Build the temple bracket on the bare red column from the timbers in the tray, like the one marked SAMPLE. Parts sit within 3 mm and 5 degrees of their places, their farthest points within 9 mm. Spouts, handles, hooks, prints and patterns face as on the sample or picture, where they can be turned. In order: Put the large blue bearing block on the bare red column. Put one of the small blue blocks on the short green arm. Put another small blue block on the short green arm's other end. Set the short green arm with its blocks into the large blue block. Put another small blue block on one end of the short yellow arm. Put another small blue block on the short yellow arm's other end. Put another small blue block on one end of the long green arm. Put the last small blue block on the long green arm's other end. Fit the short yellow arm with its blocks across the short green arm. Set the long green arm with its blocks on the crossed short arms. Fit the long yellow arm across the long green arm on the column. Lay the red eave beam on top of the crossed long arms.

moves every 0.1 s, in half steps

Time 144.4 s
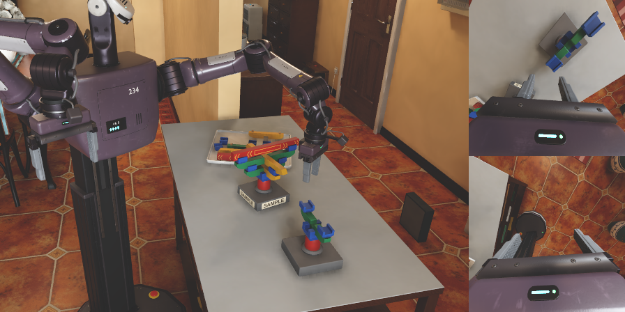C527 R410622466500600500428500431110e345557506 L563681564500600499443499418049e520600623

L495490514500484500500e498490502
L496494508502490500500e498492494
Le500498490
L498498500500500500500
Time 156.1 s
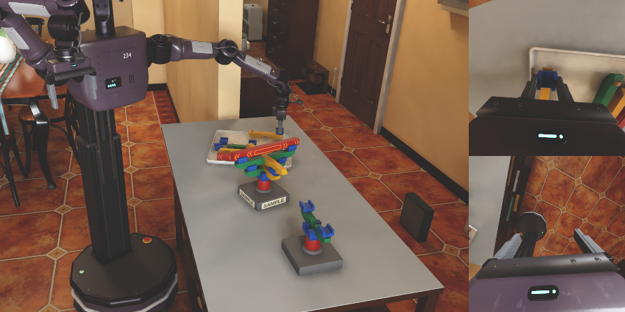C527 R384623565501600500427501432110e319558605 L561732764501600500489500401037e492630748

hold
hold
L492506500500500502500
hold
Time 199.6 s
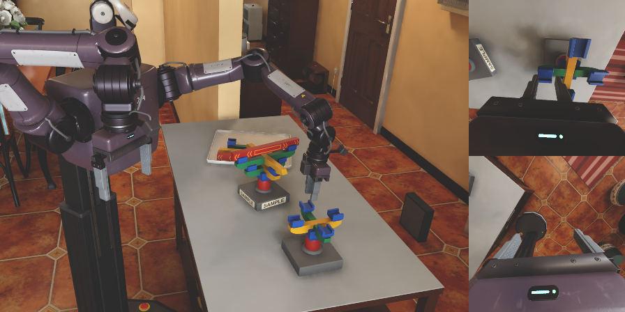C527 R445623451501600500447501415110e372558473 L564694560495600498524499403033e517604614

L519492608502506499500e491490558
L517492608502508499500e490496553
L517494608500506500500e489500551
L517496608500506500500e485498550
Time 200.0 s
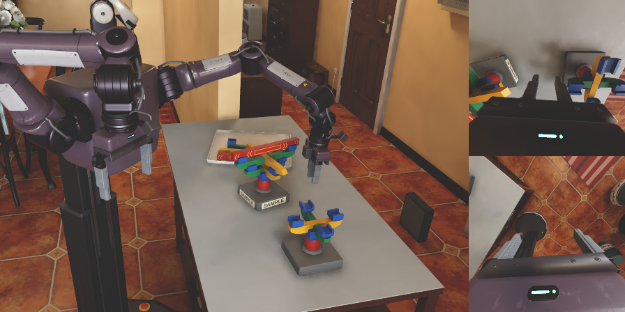C527 R445623451501600500447501415110e372558473 L569693584495600498519499402033e514602628

L517498608501506498500
L515500607501506498500
L513500608501506498500
L511500608501506498500e486518540
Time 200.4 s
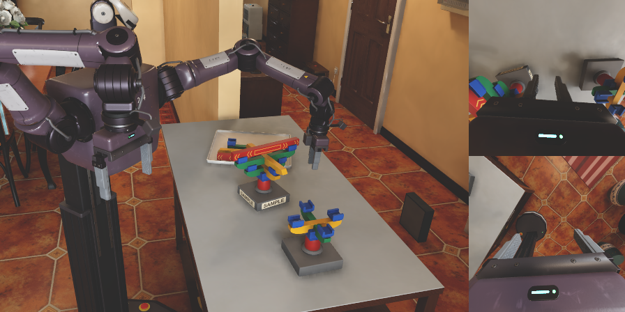C527 R445622451501600500447501415110e372558473 L573693608496600498514499401033e510603640

L509502607502506499500e488520532
L507504607502506499500
L503506606
L501508607501504498500
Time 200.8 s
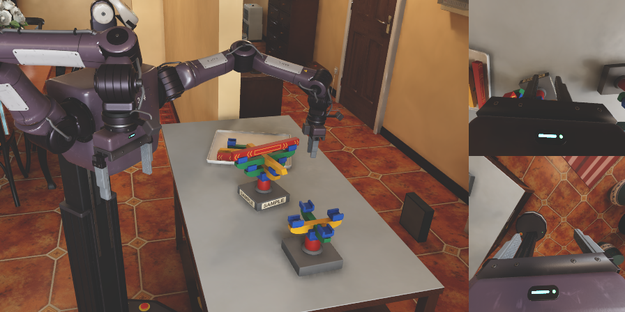C527 R445622451501600500447501415110e372558474 L575695632497600499511499401033e506607648

L497508608501506498500e491526522
L493510606501506498500e492530520
L486514607501506498500
L483516604501506498500
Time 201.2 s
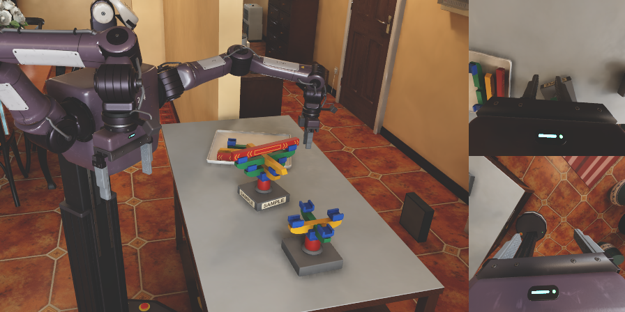C527 R445622451501600500447501415110e372558474 L574698656498600499506499400033e503612654

L475518603502506499500
L470520599502506499500e491526516
L462524597501506498500
L454528597501506498500
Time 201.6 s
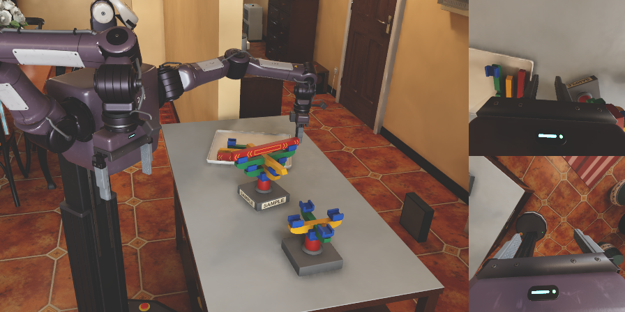C527 R445623451501600500447501415110e372558473 L568703679499600500501500400033e500617659

L449528591501506498500
L442528587501504498500
L436528581500504500500
L432530578500504500500
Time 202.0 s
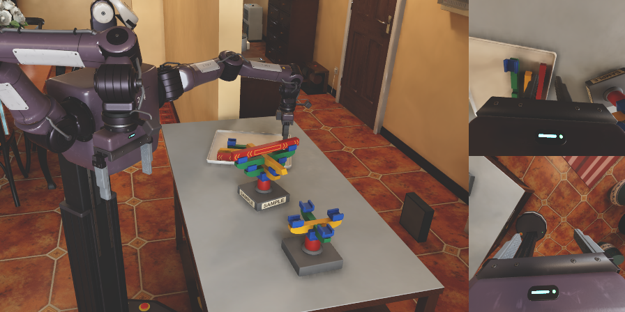C527 R445622451501600500447501415110e372558473 L556710699499600499497499400033e494621665

L427530574501504498500
L424528571501504498500
L419526567501506498500
L416524562e451500531
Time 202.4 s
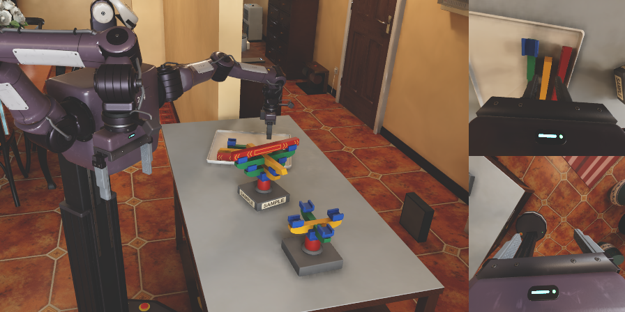C527 R445622451501600500447501415110e372558473 L540717715500600500493500400033e484624672

L418524557500504500500e459492525
L422524551500504500500e466494517
L440524538
L459520523501502498500
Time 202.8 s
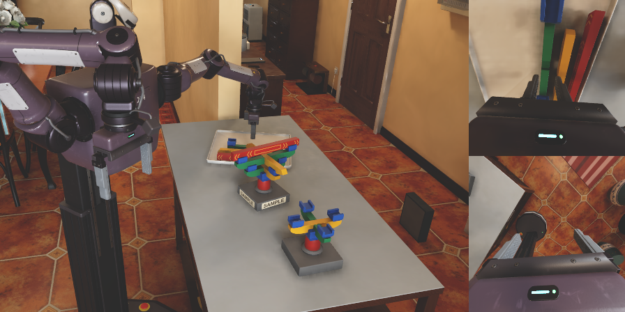C527 R445622451501600500447501415110e372558473 L525723727501600499491499400033e475623677

L473516513502502501500
L486510504
L496506501
L496504501
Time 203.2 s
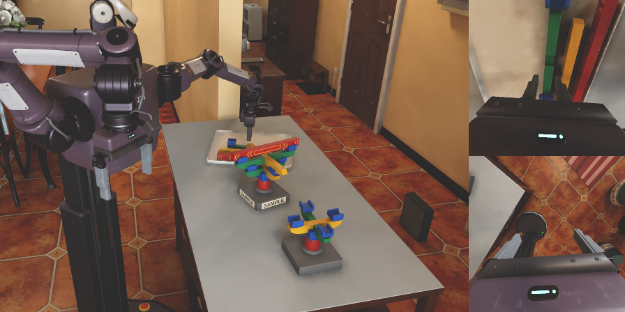C527 R445623451501600500447501415110e372558473 L521726729500600500490500400033e474623677

hold
hold
hold
hold
L499496498
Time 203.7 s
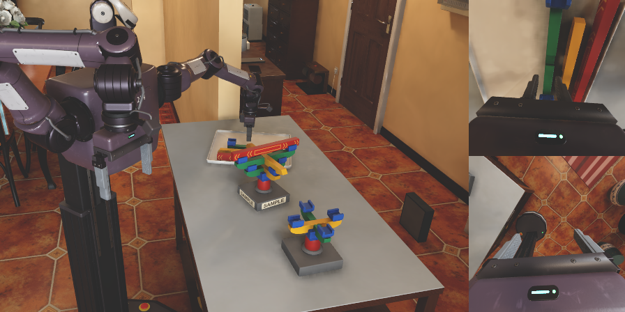C527 R445623451501600500447501415110e372558473 L521727729500600500490500400033e474623677

L497496495e500492500
hold
L495498496
hold
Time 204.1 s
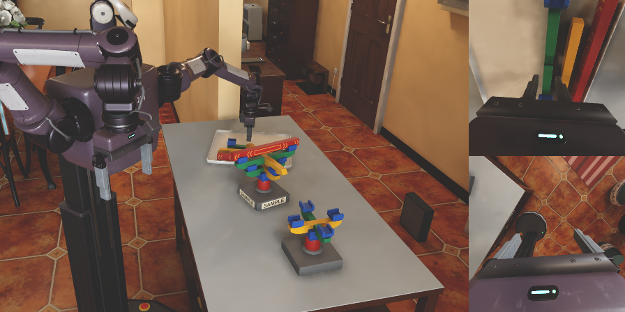C527 R445623451501600500447501415110e372558474 L521727728500600500490500400033e474622677

hold
L501516496
L506536494
L508544494
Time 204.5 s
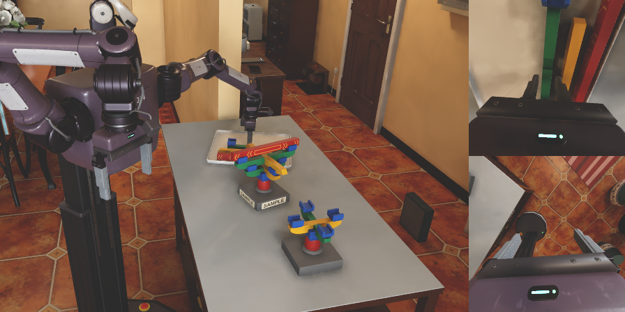C527 R445622451501600500447501415110e372558474 L522732727500600500490500400033e476623676

L506542495
L501530496
L495518496500500500467
L494508498
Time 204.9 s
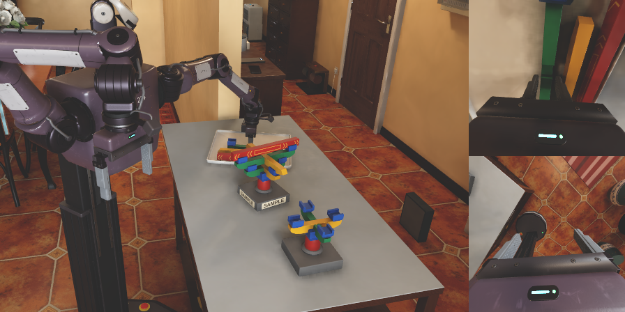C527 R445623451501600500447501415110e372558474 L523739727499600500490500400033e482624673

hold
L496498499
hold
hold
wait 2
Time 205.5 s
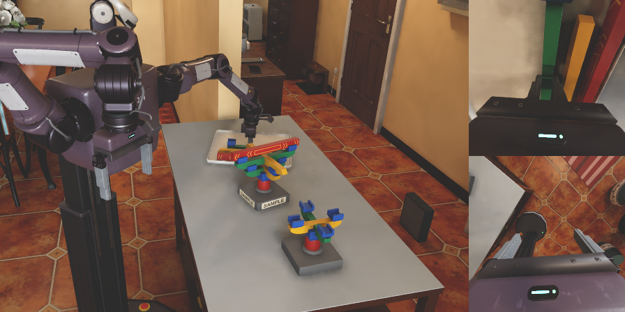C527 R445623451501600500447501415110e372558474 L523739727500600500490500400021e482624673

L498482499
L501462498501502498500
L511442491501506498500
L523428478500510500500e488476507
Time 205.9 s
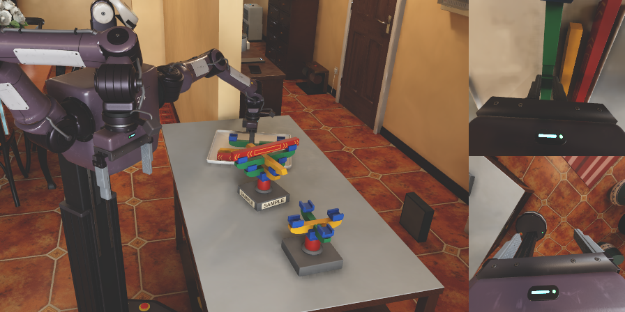C527 R445622451500600500447500415110e372558474 L525730726501600500487500401021e478622675

L546430460499520502500
L567444445500528500500
L578458436500530500500
L576462435500532500500
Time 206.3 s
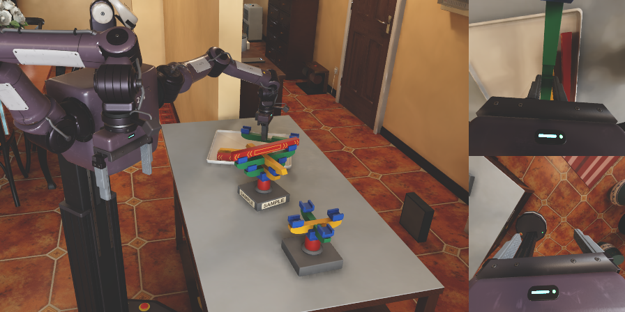C527 R445623451500600500447501415110e372558474 L540719714500600501467500406021e481620674

L573464430498532499500
L570464427498532499500
L565464424500532500500
L562464421501532498500
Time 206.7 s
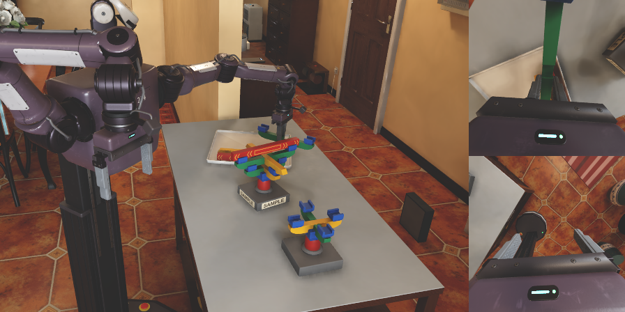C527 R445622451500600500447500415110e372558474 L556711698500600500444500417021e490624668

L559464417501532498500
L555464414498530499500
L552466413498530499500e541488462
L546468410500530500500e538476464
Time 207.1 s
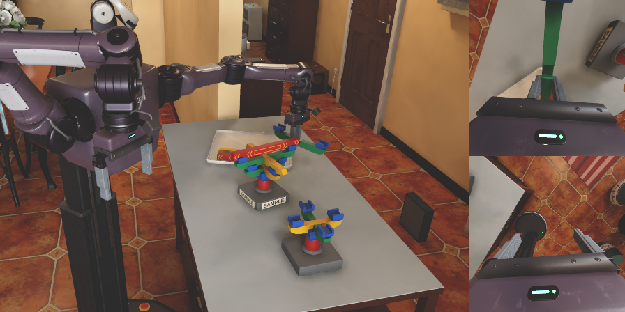C527 R445623451500600500447500415110e372558474 L568704679500600500426500433021e498623661

L545466407501528498500e534478462
Re503498497 L540468403501526498500e536480459
L534474402498526499500e532480455
L533476399498524499500e534484452
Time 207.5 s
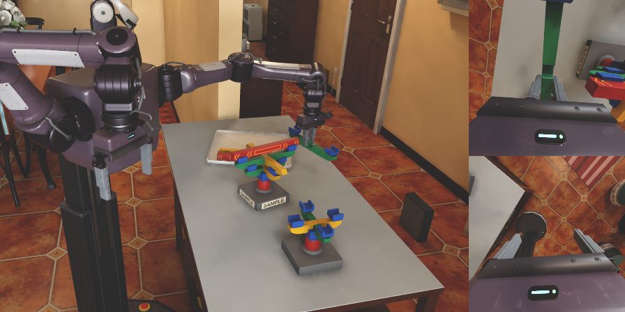C527 R445623451501600500447501415110e372558473 L578698658500600500414500449021e505618653

L528478400500522500500e532484449
L525480397500522500500e531482447
L519482395498520499500e526476449
L511486395498516499500e524478449
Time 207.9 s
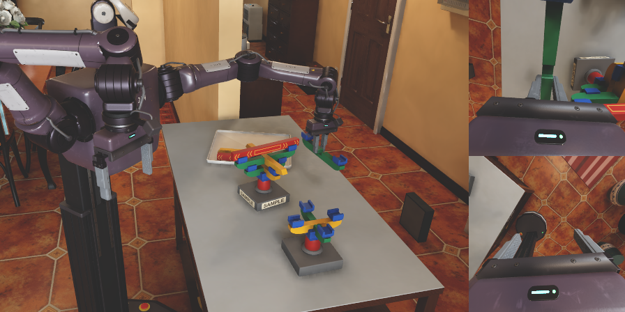C527 R445623451500600500447500415110e372558473 L584695635500600500407500463021e511614643

L505486393501514498500e521484452
L499488393501514498500
L495490394498512499500
L490492395498510499500e518486447
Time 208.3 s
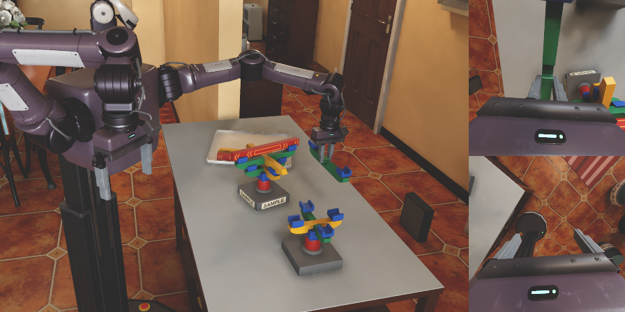C527 R445622451501600500447501415110e372558473 L584693611500600500404500473021e514611634

L482492394500506500500e513482452
L478492395500504500500
L471494395498504499500
L468496398e511492451
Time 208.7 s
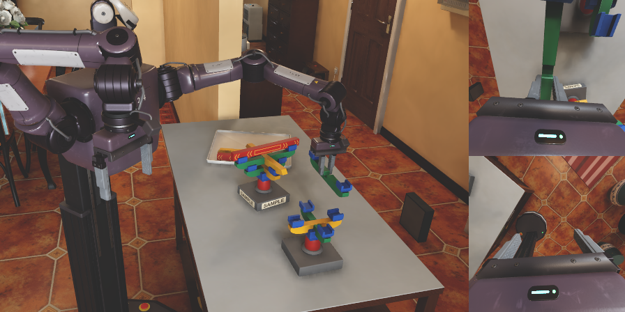C527 R445623451500600500447501415110e372558473 L580692587500600500403500476021e516608625

L466496400e507486448
L464496399
L459498400500498500500
L459500402500496500500e505494437
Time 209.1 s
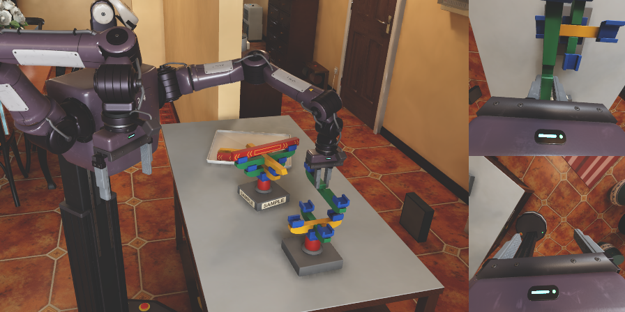C527 R445623451501600500447501415110e372558474 L572693565500600500403500475021e518606615

L459504408e503496436
L462506417498498499500e501502442
L469510438498498499500
L479510460498498499500
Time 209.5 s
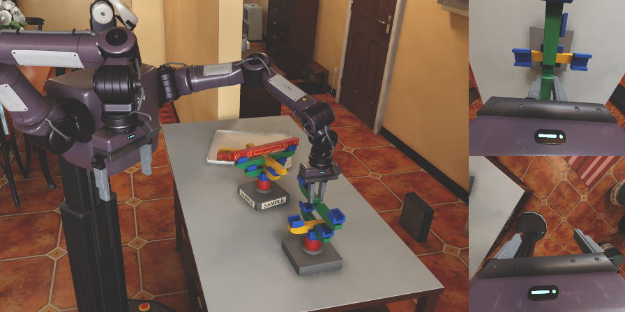C527 R445623451501600500447501415110e372558473 L565695548500600500404500473021e518606604

L487510479500498500500
L494508492
L496506499
L498502501
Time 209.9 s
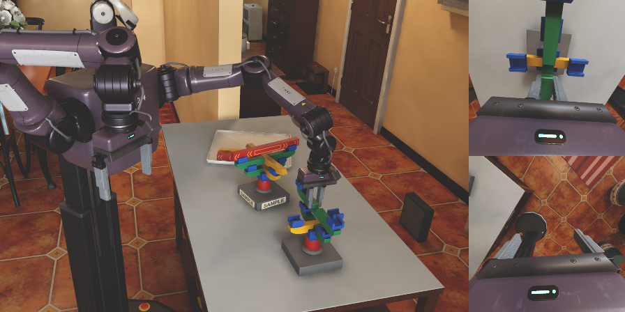C527 R445623451501600500447501415110e372558474 L564697546500600500404500472021e518607602

hold
L498498501
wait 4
L497498503
L498498506
hold
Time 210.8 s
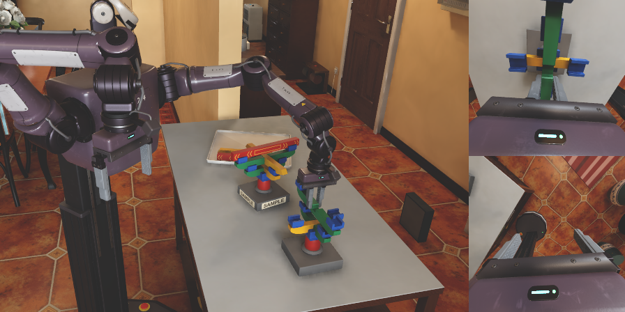C527 R445623451501600500447501415110e372558474 L564697547500600500404500472021e518608602

hold
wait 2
L496500501
L496502501
L498506501499500502500
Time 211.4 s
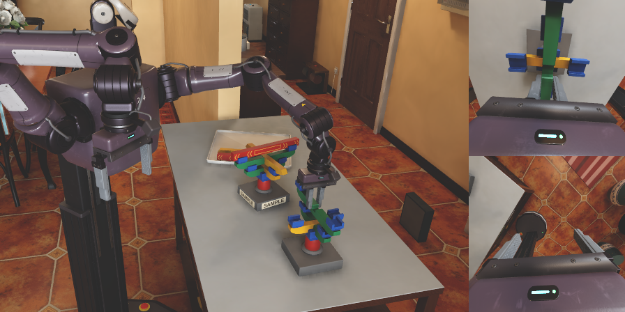C527 R445623451501600500447501415110e372558474 L564698547500600500404500472021e518608602

L498508501
L498510501
L498510501
L498508501502500499500
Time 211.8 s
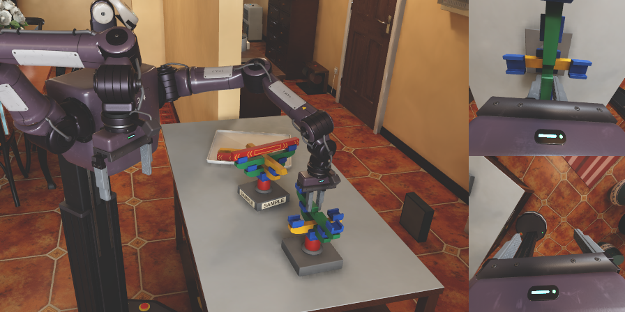C527 R445623451501600500447501415110e372558474 L564701546499600500404499472021e518609601

L498506501
L497508503502500501500
L497510503
hold
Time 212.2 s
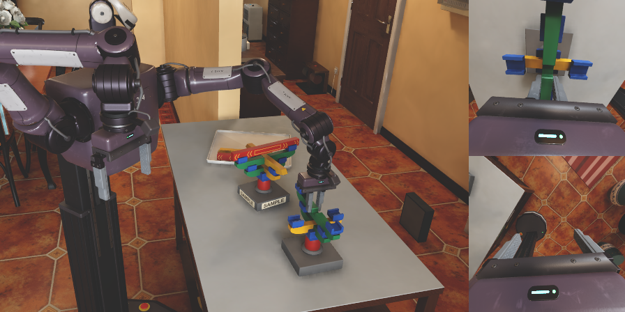C527 R444623451501600500447501415110e372558473 L564701546500600501404500473021e518610600

hold
L497506503502500501512
L498500501500500500500
hold
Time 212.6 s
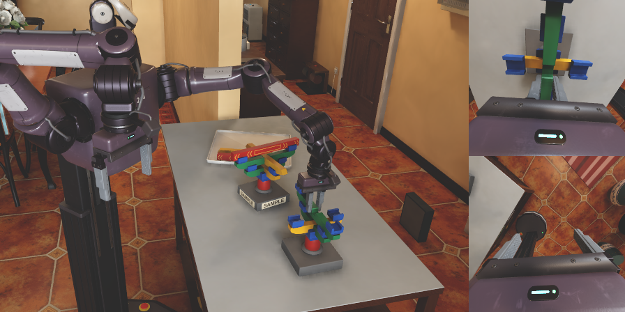C527 R445623451501600500447501415110e372558473 L564701546499600500404500473021e518610601

L498498501
hold
hold
hold
hold
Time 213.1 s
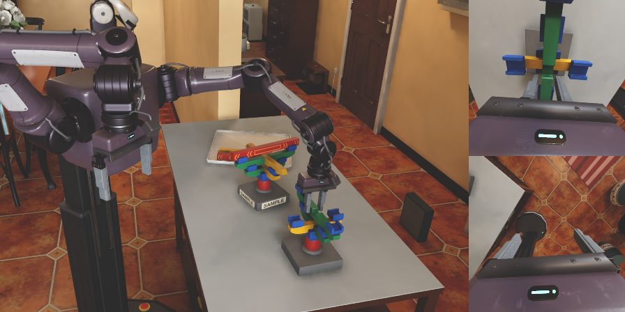C527 R445623451501600500447501415110e372558474 L564701546499600501404500473033e518610600

L497476503
L498454506
L501440517500496500500
L505440537500494500500e493462517
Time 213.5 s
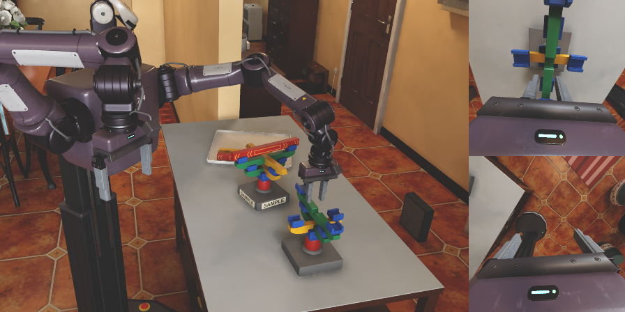C527 R445623451501600500447501415110e372558474 L565691549500600501404500471033e517605603

L516454565500490500500e493466536
L523472591500484500500e496484553
L527488604500482500500e497498560
L528498609500484500500e495502557
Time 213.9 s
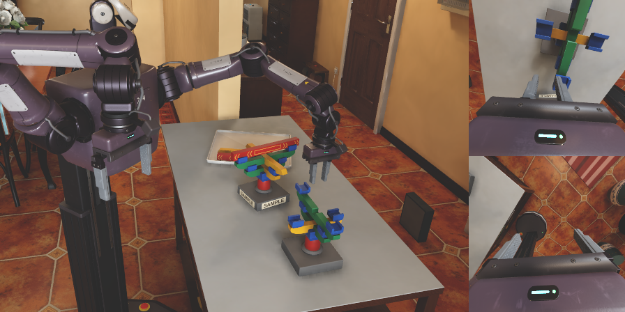C527 R445623451501600500447501415110e372558474 L570686569500600500408500460033e516600615

L524502608500484500500
L522502605500482500500
L520506604500482500500
L519506604500482500500
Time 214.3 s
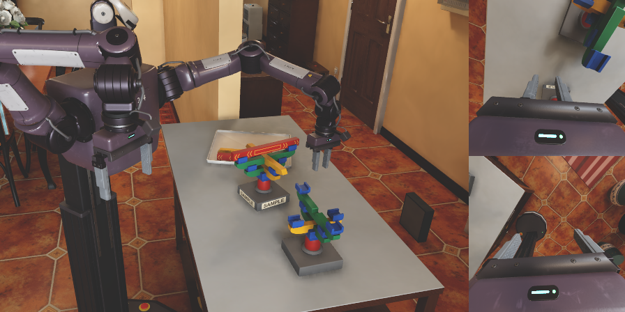C527 R445623451501600500447501415110e372558474 L576687592499600500414499448033e514602629

L516508605500482500500
L515510607500482500500
L512512606502480499500
L510512605502480499500
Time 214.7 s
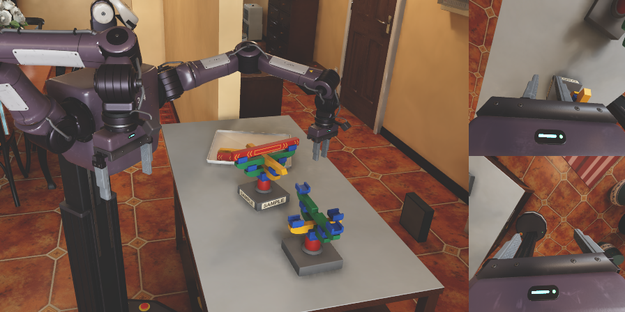C527 R445622451501600500447501415110e372558474 L580690616500600500423500436033e511605638

L505512606500482500500
L501514607500480500500
L497516606501480498500
L493516605501480498500
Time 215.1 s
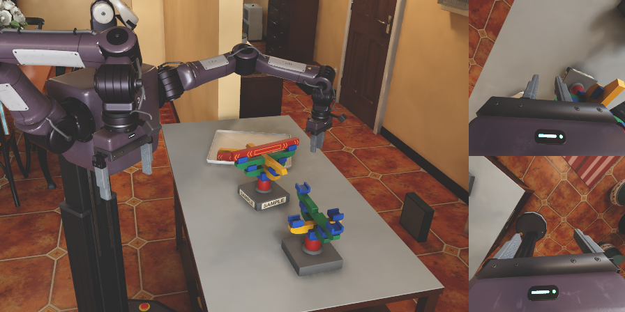C527 R445622451501600500447501415110e372558473 L580694640500600500434500425033e508609646

L486518602500480500500
L480522600500480500500
L472526600502480501500
L466526598502480499500
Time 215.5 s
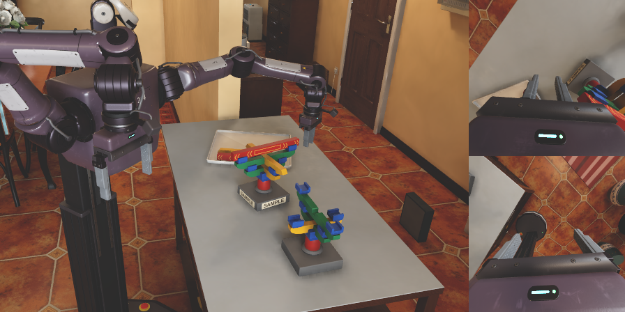C527 R445623451501600500447501415110e372558473 L576699663499600500446499416033e505613652

L459530594501480498500
L452532590500480500500
L445534586500482500500e471530535
L440534580501482498500
